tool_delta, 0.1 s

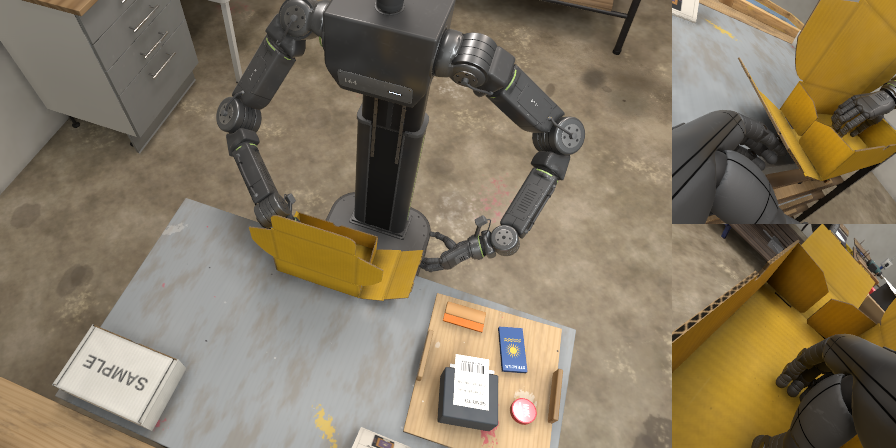R -79 1235 667, 0 100 -1, 91 0 -41, 44, tips 12 11 104, 18 67 105, 3 68 105, -10 68 102, -23 70 92. L 221 1179 658, -73 36 58, 56 -17 81, 65, tips 13 -1 104, 17 -78 105, 3 -79 105, -11 -79 102, -23 -77 91. Base. Camera 2109, -1 85 53, 100 1 0

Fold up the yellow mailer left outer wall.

R501498508502501500502t501499500i500502500m501499501l500500500 L520491499490482511501t500500500i500499500m500500500r500500500l499497499 B500500500
